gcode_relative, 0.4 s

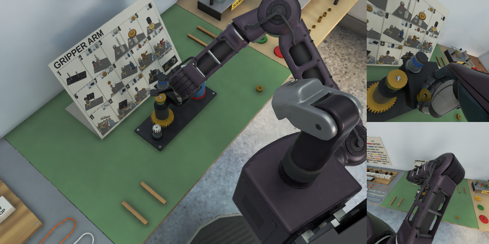R 474 17 176, 0 0 -100, 89 -46 0, 19, tips 11 23 104, 20 55 105, 5 54 105, -8 34 48, -18 35 43. Base. Camera -76 314 1022, 46 -26 -85, -49 -87 0

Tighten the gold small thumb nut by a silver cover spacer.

G91 G1 X-0.5 Y0.0 Z0.1 A0.2 B-0.1 C-8.7 S4.1
M100 (thumb) 0.6 1.0 -0.1
M100 (ring) -1.0 0.9 -0.9
